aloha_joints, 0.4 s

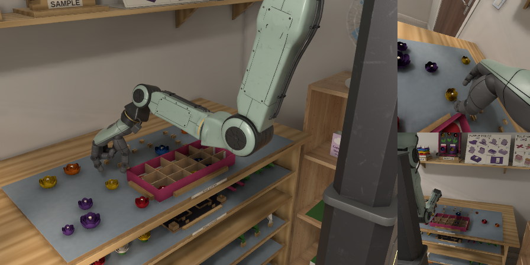R joints 0 9 90 21 -68 -36, 613 88 927, 0 0 -100, 83 56 0, 32, tips 19 21 149, 20 92 150, 8 53 90, -13 49 80. Torso joints 824. Base. Camera -256 697 1506, 59 -70 -41, -77 -64 0
[-0.008, 0.151, 1.573, 0.366, -1.184, -0.631, 0.28, 0.019, 0.021, 0.149, 0.020, 0.092, 0.150, 0.008, 0.053, 0.090, -0.013, 0.049, 0.080, 0.824, 0.000, 0.000, 0.000]

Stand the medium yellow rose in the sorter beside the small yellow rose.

[-0.031, 0.134, 1.505, 0.368, -1.097, -0.642, 0.28, 0.019, 0.021, 0.149, 0.020, 0.092, 0.150, 0.008, 0.053, 0.090, -0.013, 0.049, 0.080, 0.824, 0.000, 0.000, 0.000]
